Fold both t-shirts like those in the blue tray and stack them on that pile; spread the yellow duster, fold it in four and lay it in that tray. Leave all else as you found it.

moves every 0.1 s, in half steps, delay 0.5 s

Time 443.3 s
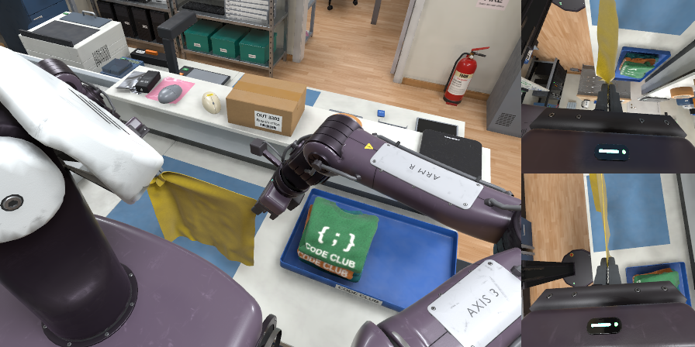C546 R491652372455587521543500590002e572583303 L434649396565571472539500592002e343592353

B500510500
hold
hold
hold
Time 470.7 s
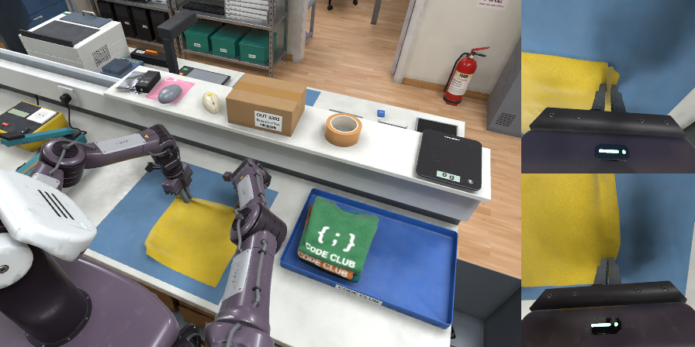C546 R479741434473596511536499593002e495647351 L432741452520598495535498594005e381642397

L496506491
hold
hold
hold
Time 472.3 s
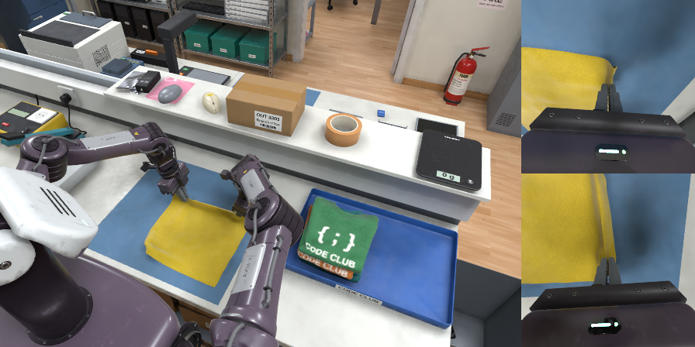C546 R478735433475596515536495593002e503639350 L430735449521598498534494594002e372639397

R482466450511500497500 L485464455511498497500
R481474446511500497500 L484476450511496497500
R479484445511500497500e524480479 L484484450511496497500
R480492443509500496500e519484482 L482490450511496497500
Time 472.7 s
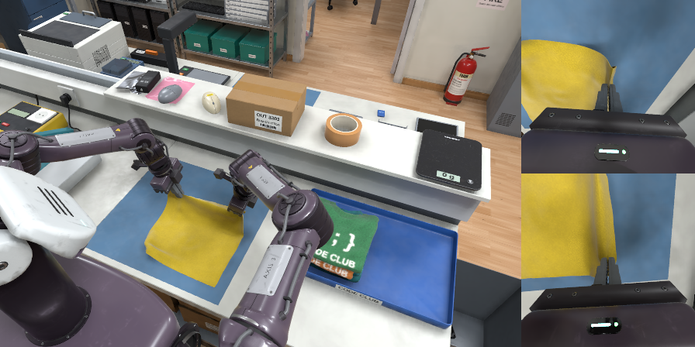C546 R476725427478595523536486592002e515631345 L429725444524597507530485594002e359633394

R480494441509500496500 L480492449511496497500
R478494443511500497500 L480494447511498497500
R478498443512500495500 L480498447511498497500
R480504443512500495500 L482504448511496497500
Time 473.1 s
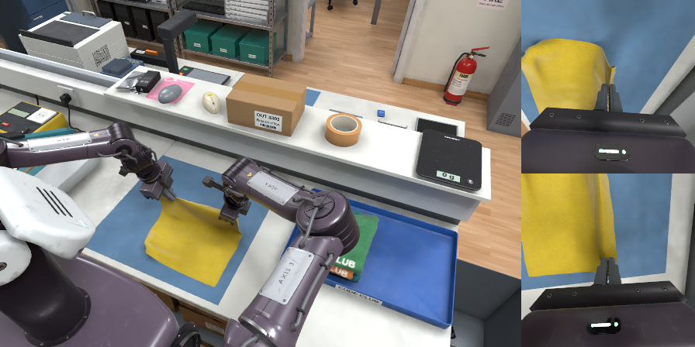C546 R472719416481593532535476590002e525625339 L425719435526595516528476593002e346631388

R480512443511500497500 L482510448511496497500
R481522446509500496500e500506502 L483520452511496497500
R482528450510500494500 L484526457511496497500
R484530459512500495500 L487530464511498497500
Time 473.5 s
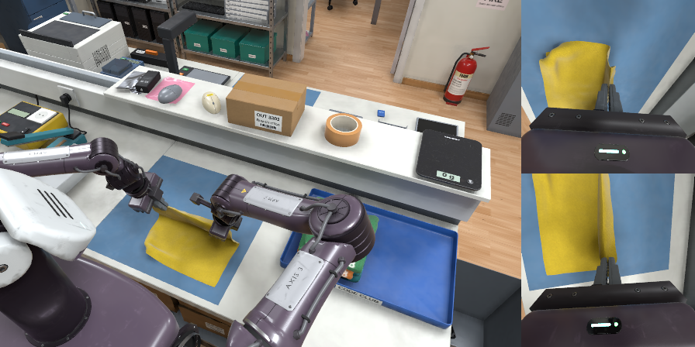C546 R467717404484590540535468588002e530622335 L421717424528593525525468591002e335633381

R488532466511500497500 L489530470513498497500
R490536473511500497500 L494534474513496497500
R492538475511498497500 L496538476511496497500
R493540478510498494500e484526514 L494538482511498497500
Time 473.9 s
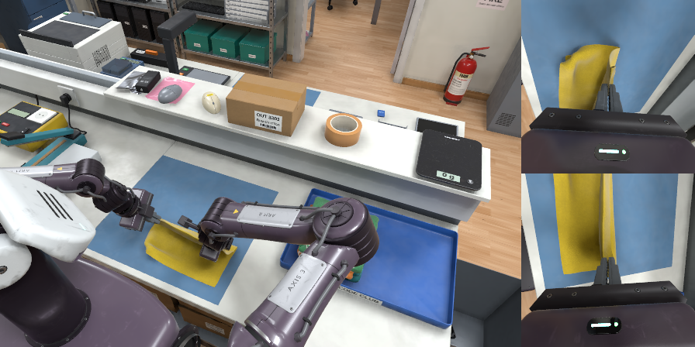C546 R463720394487588546534460585002e532623334 L417720415529590533521460589002e327636374

R496538483510500494500e484528514 L494536484511498499500
R495532486509500498500e487524511 L495532488509496498500e503508503
R499526489506500500500 L498524491507498498500e510502509
R501512494 L499512496504500499500e507500506
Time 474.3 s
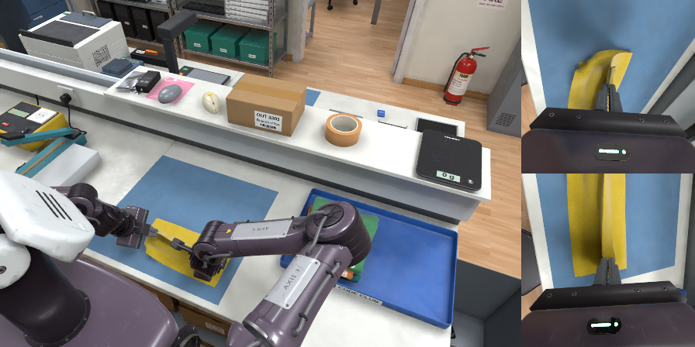C546 R459729386490583554532451581002e530628336 L415728407530585543518451585002e323639370

R501504496 L501504496502500500500e503504503
hold
hold
hold
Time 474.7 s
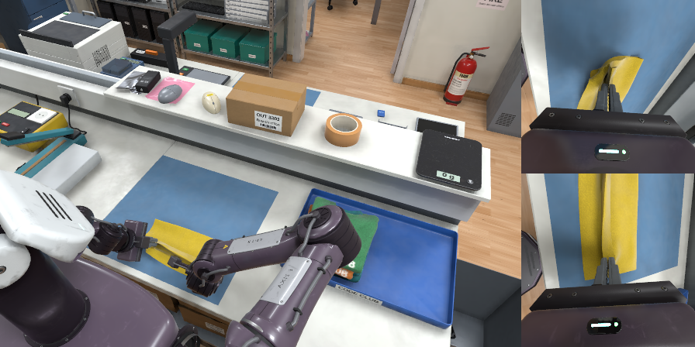C546 R458736383492580559530446578002e527634339 L413735405531582548515446582002e322642368

hold
L502496499
R500498498
L502498499
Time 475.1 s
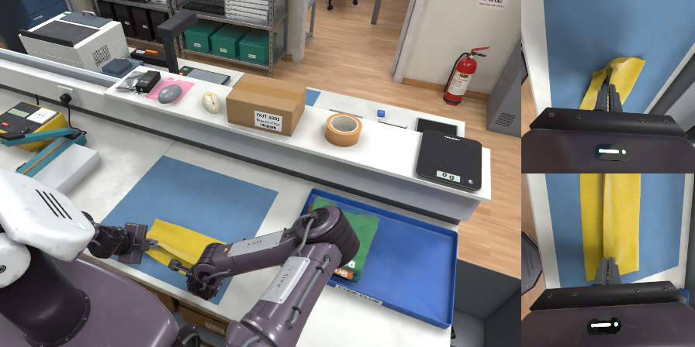C546 R458738382492580560530444578002e527634339 L413737405530581550515444581002e323642369

hold
hold
hold
R501498496500500500505 L501498496500500500514
R499498496500500500508 L499498496500500500508
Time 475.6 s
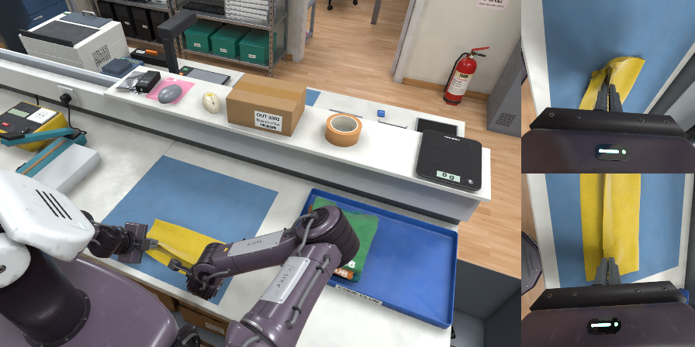C546 R458738383492580560530444578002e527634339 L413737405531581550515444581002e323642369

hold
R499498496500500500513 L499498496500500500513
R499496496498500500500 L500496494498500501500
R500496494498500501505 L500496494498500501505
R500496494498500501500 L500496494498500501500
R500496492498500501500 L498496493496500501511
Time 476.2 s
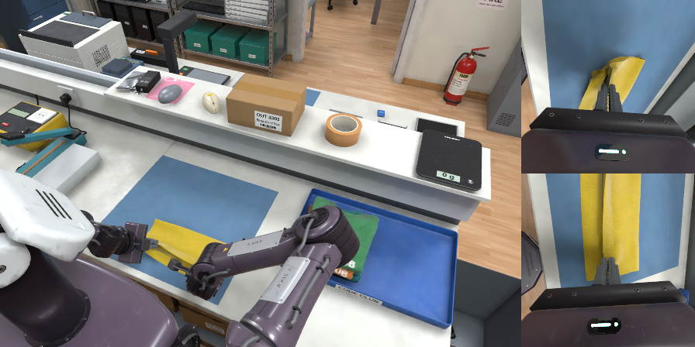C546 R458738382492580560530445578002e527635339 L413737405531581550515444582002e323642369

R497496489495500503500 L498496491496500501500
R495496486493500502503 L495496486496500501500
R494494482493500502500 L492494482491500502500
R491494477491500504500 L491494477489500501503
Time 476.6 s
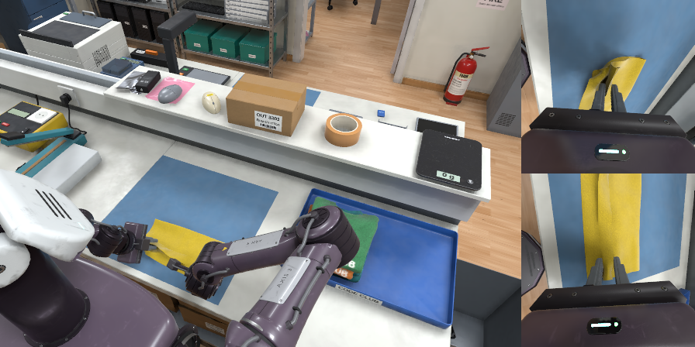C546 R458737382492580559530446578020e527634339 L413737404530582548516446582015e323641369

R491492477488500505500 L492492475489500501500
R491490477488500505504 L493490478489500503500
R493486480489500503500 L493486480487500503500
R492480482488500505500 L493482480487500503504
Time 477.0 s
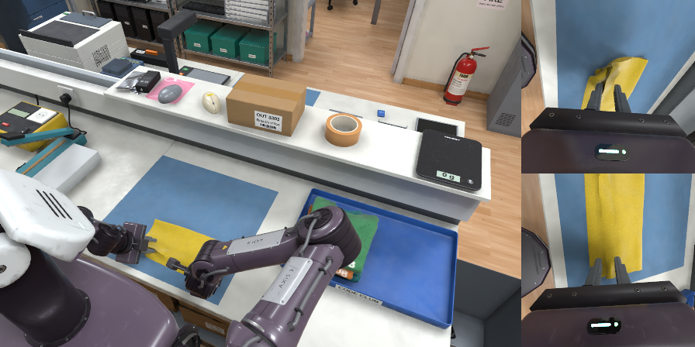C546 R457737380490583555531449581023e527634339 L412736402530584545516449585021e322641368

R494476484488500505500 L494476484487500503500
R497472487488500505500 L497472489487500503500
R501468496486500505500 L500466498484500504500
R504462507484502506503e506470491 L505462505484500504500
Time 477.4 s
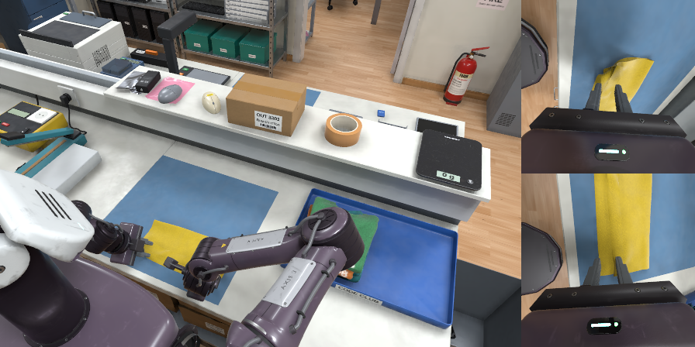C546 R455735375487587548532457584027e529634338 L410734397528588537517457589024e321640367

R508458517484500506500 L509460515484500504500
R512458519484500506500 L510458519484500504500
R510464517486500505500 L510462517485500502500
R509470515491500504500 L509468515489500501500
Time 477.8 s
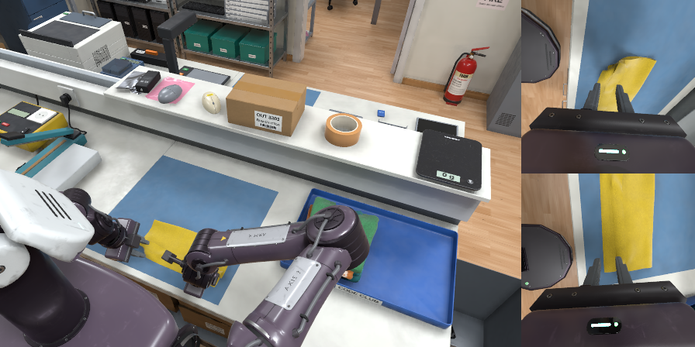C546 R454729372484590540534467588027e530631336 L409729395527592528517467593028e320638366

R504482507 L506482508
L504494501498500501500
R500498498500500500500 L500498498
hold
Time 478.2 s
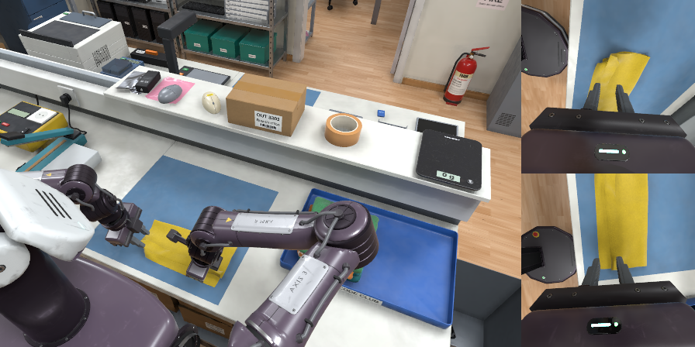C546 R455721377480594529536479591030e533625334 L411720399524595517518478596028e323635370

hold
hold
hold
R501500496
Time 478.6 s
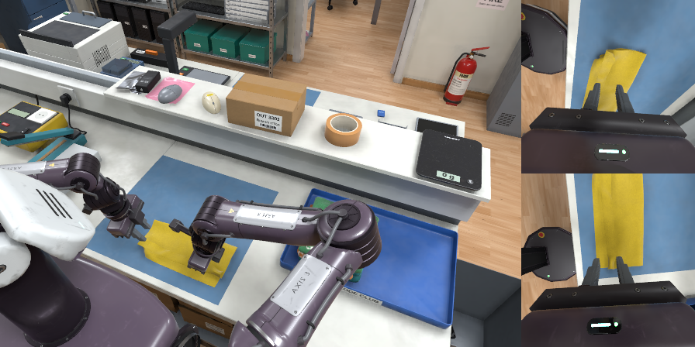C546 R456718378479594526536483592030e533623333 L411717400524596512518483597028e326634373

hold
R503500497
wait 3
R509508506494500499495 L502510507497502503497
R516518517486500497489 L504520517492506508490
R525526523483500496500 L506528524489508512500
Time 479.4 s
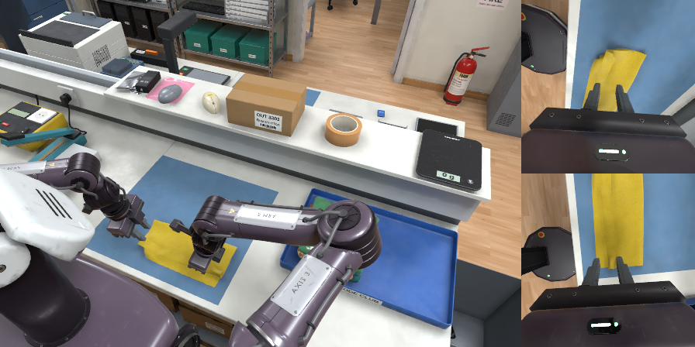C546 R456718378479594526536483592030e533623332 L411717400524596513518483597028e326634373

R528530528481500495482 L507532529486508513488e553494545
R528534526479500495500e469510525 L507534529484508513500e558492546
R525532523479500495496 L506532526486508513497
R520530520482500497500 L503534519487508511500
R515532512486500498500 L502534515488506507500
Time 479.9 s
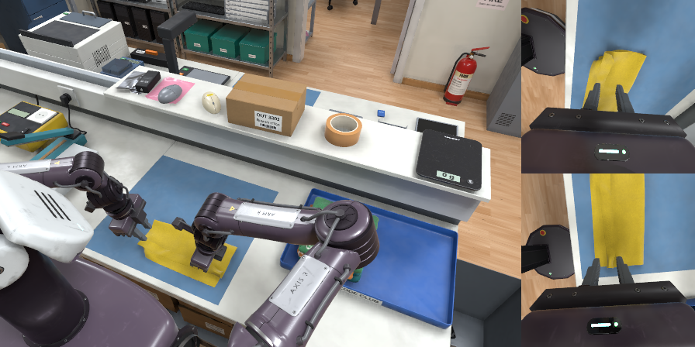C546 R458720380480596521536487593030e532624334 L412719402521597509521486597023e329634376

R511530507489500501500 L502528509490504506500
R505528503491502502493 L501526502493502504494
R502528499493500502500 L502526499493500502500
R500526498493500502500 L500524498493498502500
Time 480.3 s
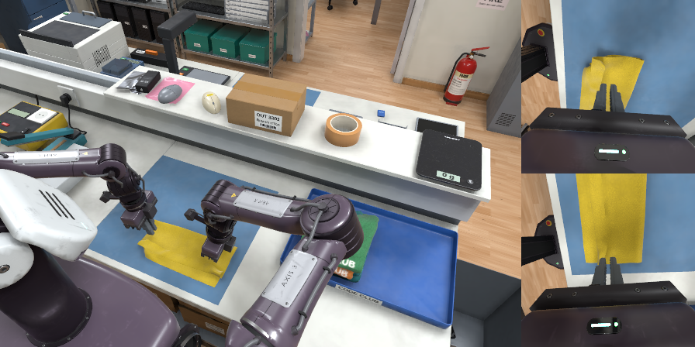C546 R464727387484599506535500594007e526626339 L413727409512599497527500596006e340633385

R500522498495500503500 L500518498
R500514498498500501500 L500512498498500501500
R498506491 L498506491
R494502482 L496500483
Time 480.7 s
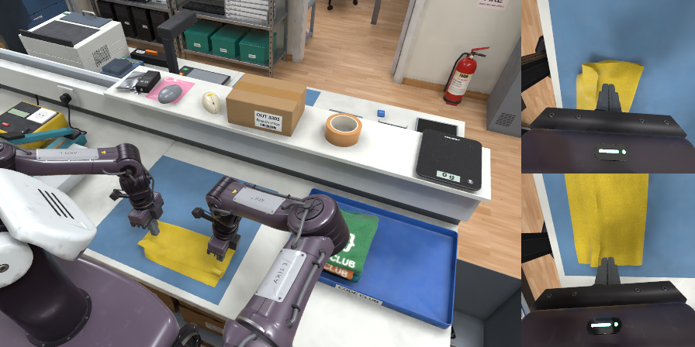C546 R466734389484599496536510593000e522631342 L413734412507599488531509595000e348635389

R490498475 L492498473
R485498469 L490498466
R483498471 L492498467
R482500473e498498501 L495496470
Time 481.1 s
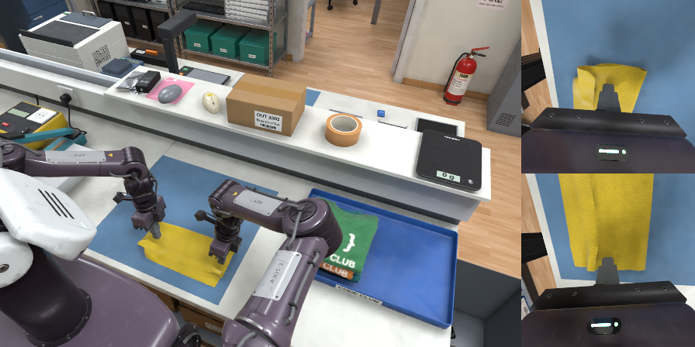C546 R466739389482598492535514593000e520634343 L413739412506599484530513595000e351637391

R482500475 L496496468
R480498474 L496496468
R477498476 L498498468
R479500478 L498500467
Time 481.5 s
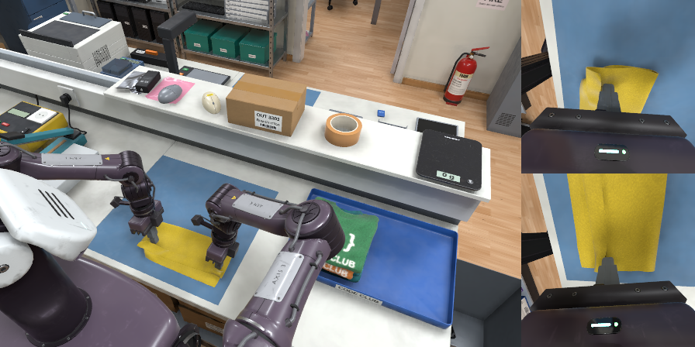C546 R464740386482598492535514593000e521635342 L412739408505599484530513595000e348637389

R479502478 L500500467
R479502478 L502500469
R480500480 L501500471
R482498481 L499498473
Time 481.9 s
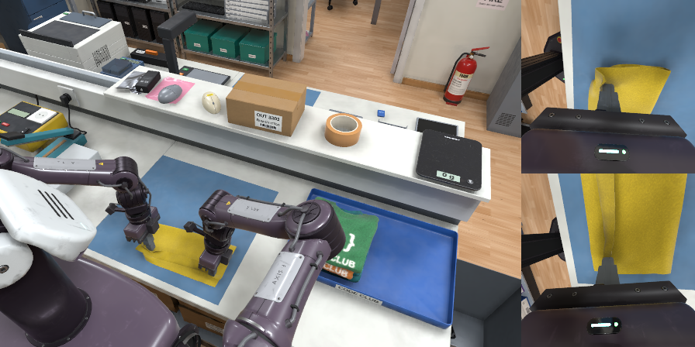C546 R459740380482598492535514593000e521634342 L410739401506599484530513595000e345638388

R485494480504500499500 L498496475502500499500
R490490483507500498500 L499492479507500498500
R498478491509500498500 L499480489509500496500
R503468497509500496500 L499468498509500496500
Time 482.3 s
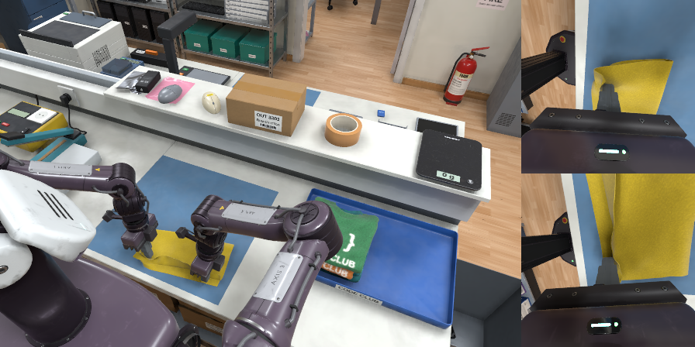C546 R454740375482598492535514593000e520636343 L410739394506599484530513595000e343638387

R508456500512500495500e508464494 L497458503511500497500e484480490
R512448501511500497514e511458490 L498452508513500497514
R515448504511500497506 L499452510511500497506
R517452506509500496512 L502456515509500498512
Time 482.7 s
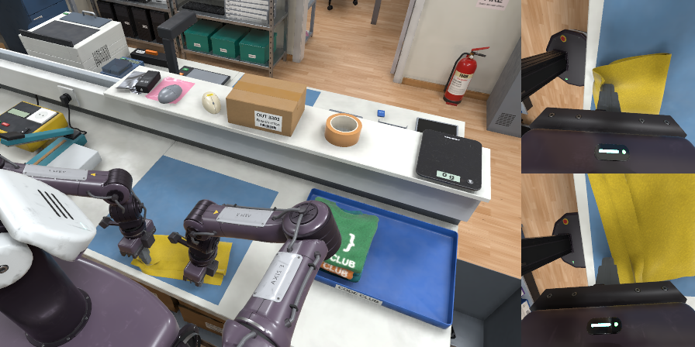C546 R451739372483598494535512593000e520636343 L410739390506599486530512595000e340638385

R520456518507500496500 L504460526509500498500
R526460529507500498513 L507462537507500498520
R525466531507500498500 L509470537507500498500
R520472526 L507478531
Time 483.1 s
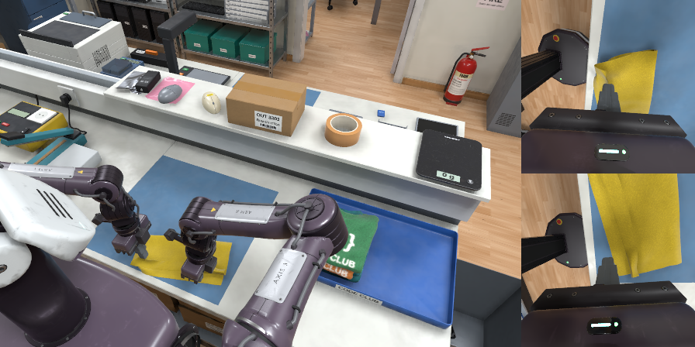C546 R452730372486599503536502593000e522629341 L409730391509599495530502595000e335635382

R511484513502500499500 L504486516
hold
L500498498
hold
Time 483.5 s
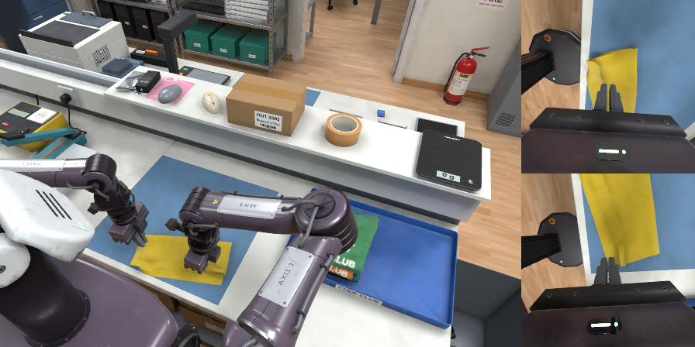C546 R456722375488599509536496593002e525622339 L410722395511599501530496595004e333632380

hold
hold
R495504503500496506500 L515504500500498494500
R487508509501492513496 L527508501497494487496
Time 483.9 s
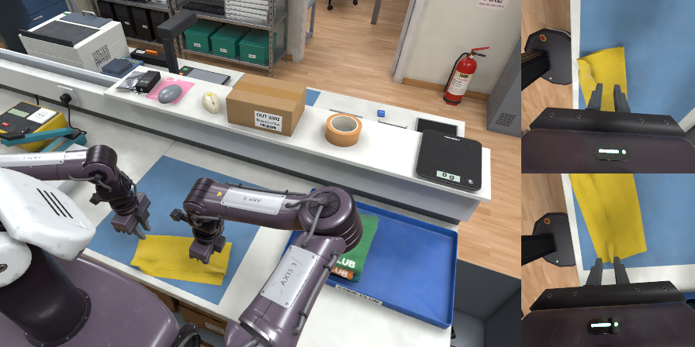C546 R459717380489599511536493593020e526620338 L411718401512599503530493595020e334631380

R481512512500488515500 L534512503494492484500
R476516512502486517493 L541514502490490481494
R473518516501486519500 L545516503491490479500
R474518514501484521500 L547518504493490478497
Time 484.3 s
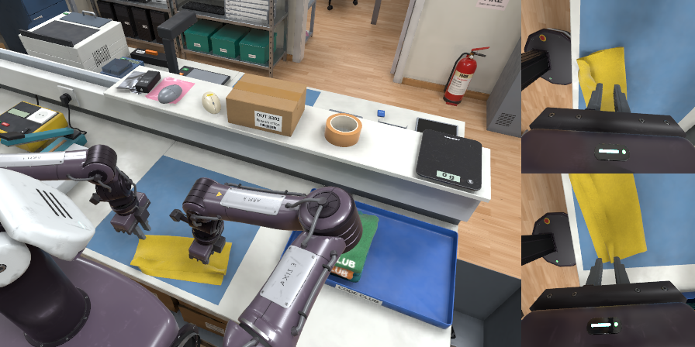C546 R459717380489599511535493593020e526620338 L411719401512599503530493595020e334631380

R472520513501484519500 L548520504493490478500
R470522513502486517496e492526508 L547520504493490480500
R468522512500488516500e489520512 L543520503492492482500
R470522511500490515500e487524511 L539520502494494484497
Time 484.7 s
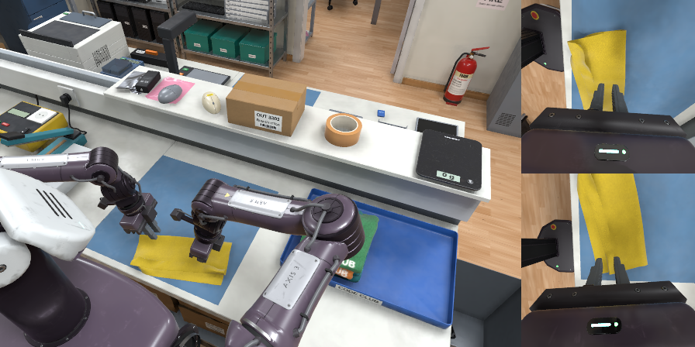C546 R454721383477597510527497596014e528624337 L419722402525597499522495597014e334633381

R473522508502494509500 L532522502497496489500
R476522504501496504500 L528522503498496493500
R476522504 L524520502
R475524502500500502491 L518522501500500500494
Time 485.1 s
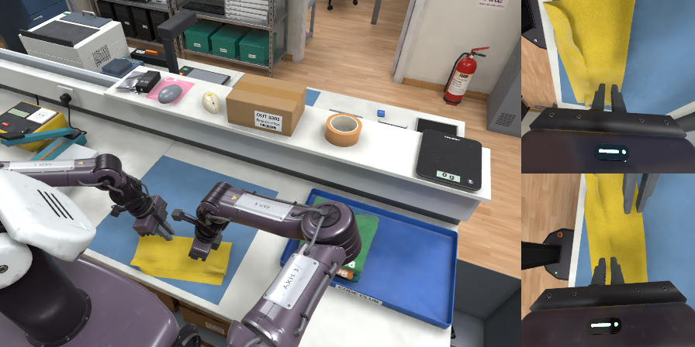C546 R448725387462592507516499599009e528630338 L429727404540592496515498599011e335637382

R475524500 L516524500
R479524501 L515524500e520506511
R486522498 L508520500e514504508
R495516497 L504514499e513504507
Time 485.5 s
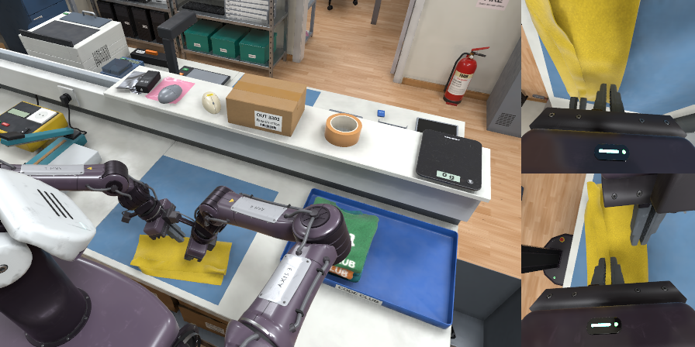C546 R442731389457590505511500599009e524635341 L436732405547588495511500599006e338641384

R499512496 L502512499
R501510496 L500510498
R500508498 L501508496
R500506498 L501506496
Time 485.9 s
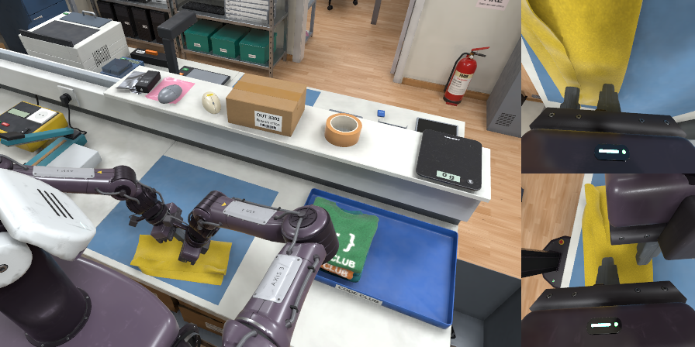C546 R436736390456590504511501599000e520640343 L439737406547588494512500599000e343643386

R500502498
hold
hold
hold
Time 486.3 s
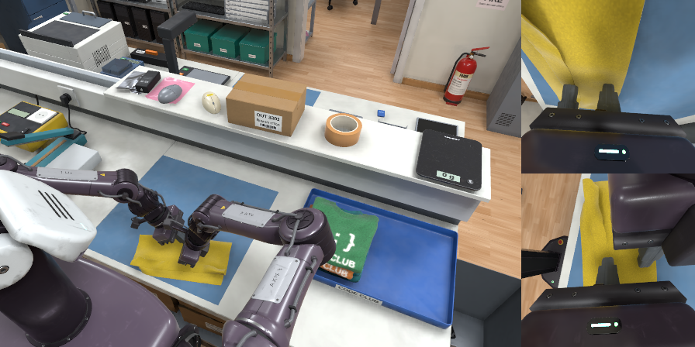C546 R436739390456590504512501599000e518642344 L440740406547588495512500599000e344644387

R500500498
L500502498
R501502496
hold
R501500494
R499500487
R499500481
R498500475
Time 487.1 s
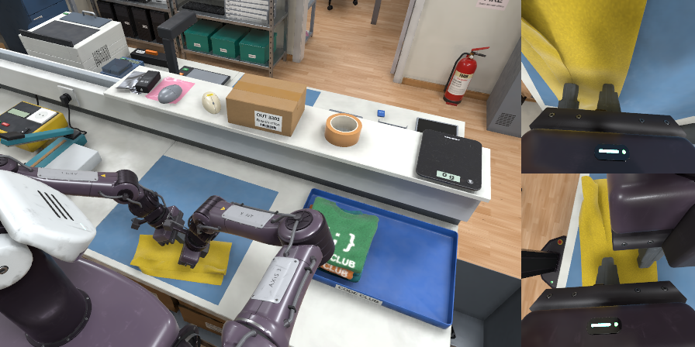C546 R436740390456590505512501599000e518643344 L440741406547588495512500599000e345644387

R498500468
R498500468
R497500470
R498498475e505496497
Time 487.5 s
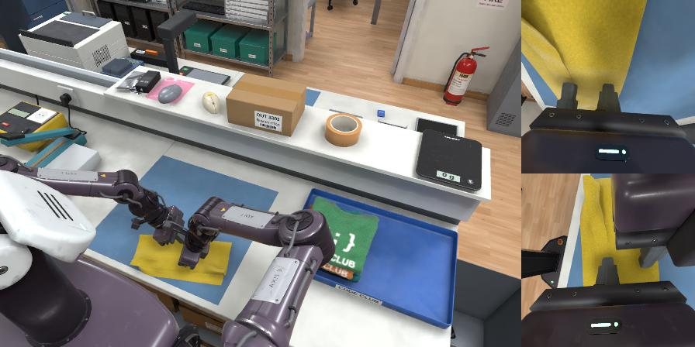C546 R436741389456590505512500599000e519643344 L440741406547588494512500599000e345644387

R498498477e502494499
R499498479
R499500479
R499500481
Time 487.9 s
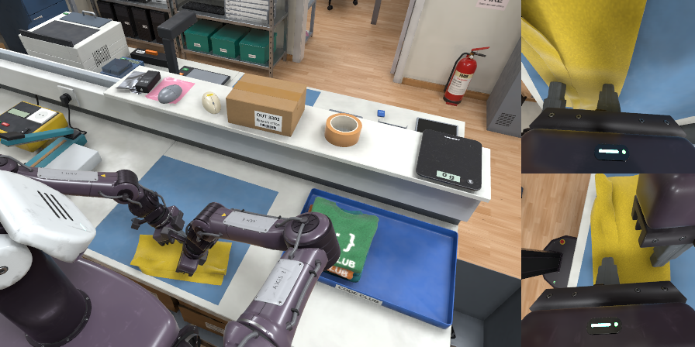C546 R435741383456590505512500599000e521643342 L440741406547588494512500599000e345644387

R499500481
R500500484
R499498487
R500498492
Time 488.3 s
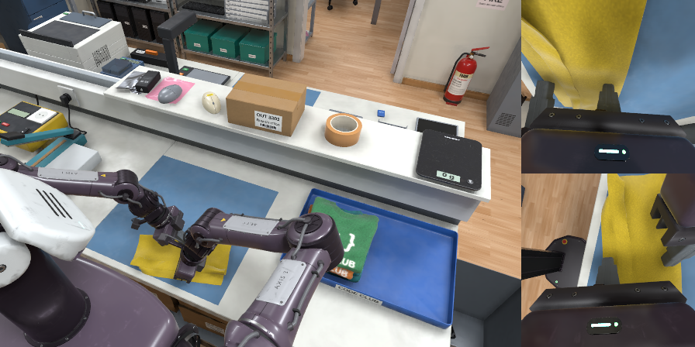C546 R435741378456590505512500599000e522643342 L440741406547588494512500599000e345643387

hold
hold
hold
R504490499501500496500 L500504498
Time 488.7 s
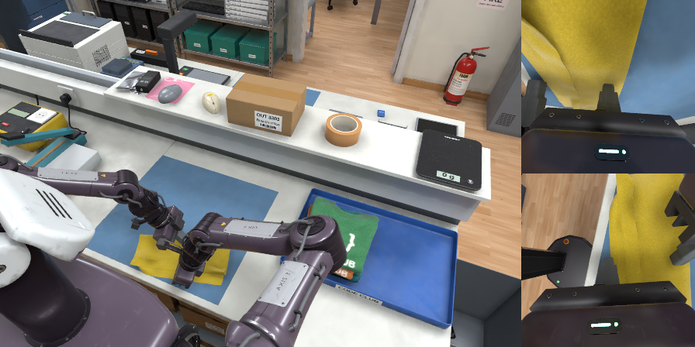C546 R434741375456590505512500599000e523643341 L440741406547588495512500599000e345643387

R509480498501500494500
R511472497500500492500
R517472498499500489500
R526476505497500487500
R536480511498500485500
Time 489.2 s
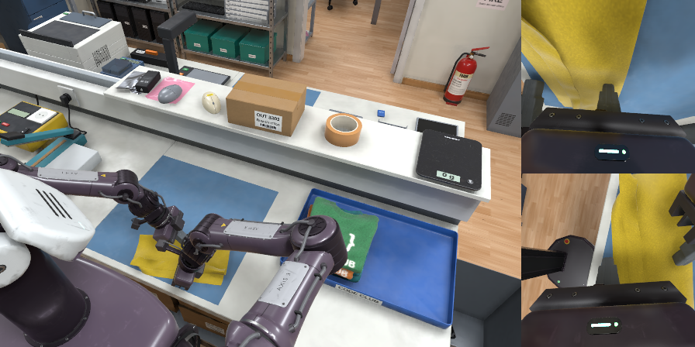C546 R434741374456590505512501599000e524643341 L440741406547588495512500599000e345643387

R550482521498500483500
R560482532499500481500e488462505
R561486534497500481500
R557492533497500481500
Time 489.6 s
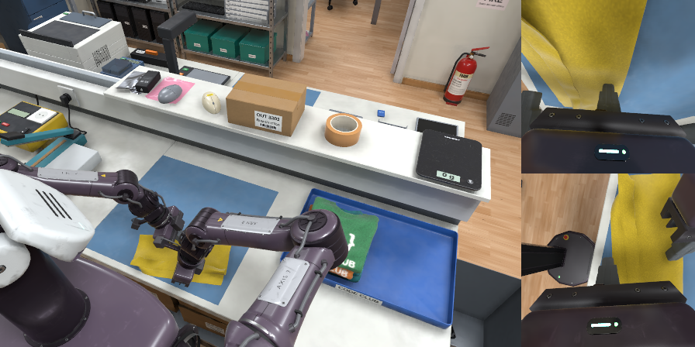C546 R437736374462592505512500599000e523639341 L440741406547588495512500599000e345644387

R554500530498500483500
R548508529498500483500
R545516526498500485500
R537520524499500487500
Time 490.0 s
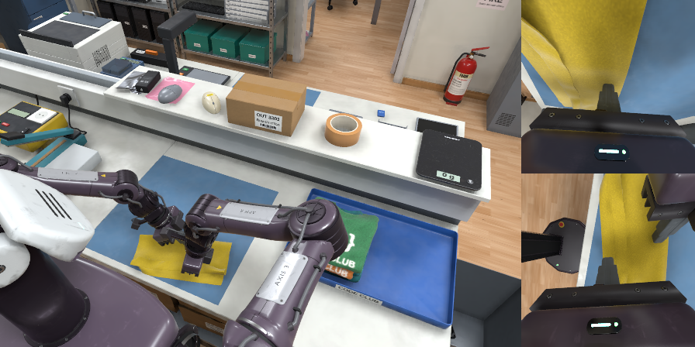C546 R445732378472596503512500599000e522631342 L440741406547588495512500599000e345643387

R527524515501500490500
R515522506
R506522500500500498500
R502522499
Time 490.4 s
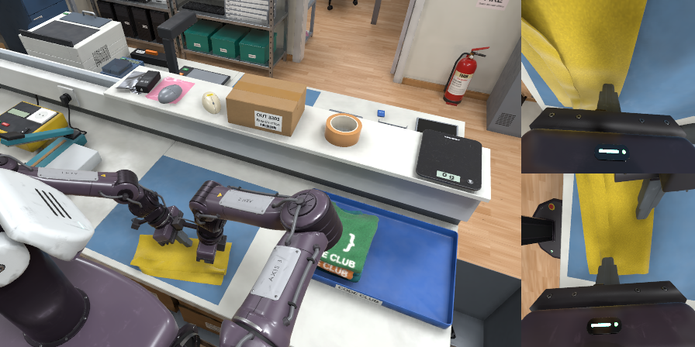C546 R458732387487599501512500599000e518628344 L440741406547588495512500599000e345643387

R500518498
R499514498
R500506494
R500502485
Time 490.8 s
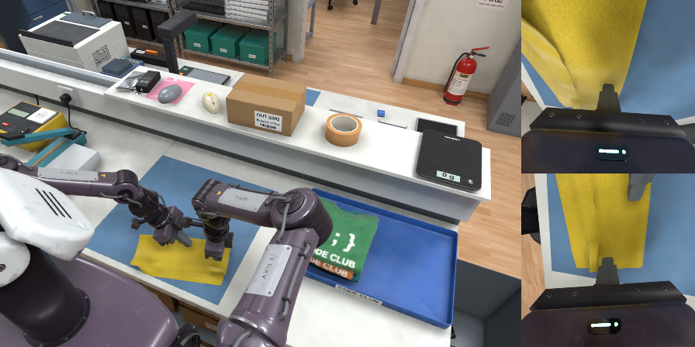C546 R464736390494600501512500599000e515630345 L440741406547588494512500599000e345643387

R500498477e505494497
R498498468e507492496
R498498467
R496500468
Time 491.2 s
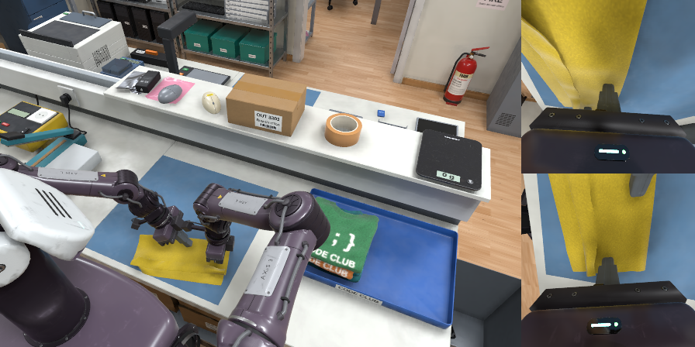C546 R464741391495600501512500599000e514632346 L440741406547588495512500599000e345643387

R495500470
R495500470
R494498474
R495498480
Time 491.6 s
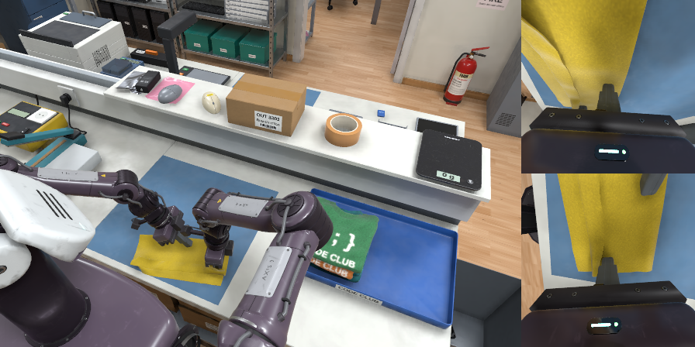C546 R464741387495600501512500599000e516631345 L440741406547588495512500599000e345644387

R493500488
R490500498
R483500504
R478500507
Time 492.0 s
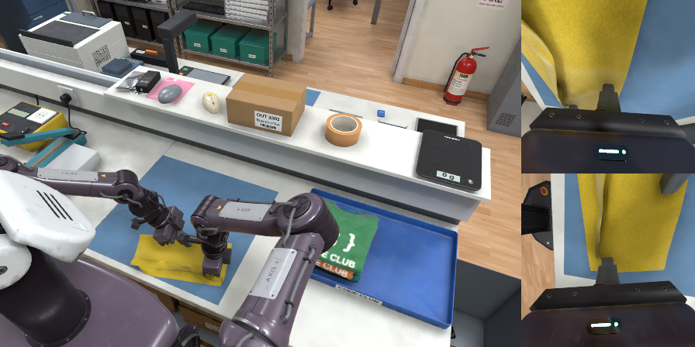C546 R463741380495600501512500599000e518631344 L440741406547588494512500599000e345644387

R474498506
R472498505
R470498505501500502500
R468498504501500504500
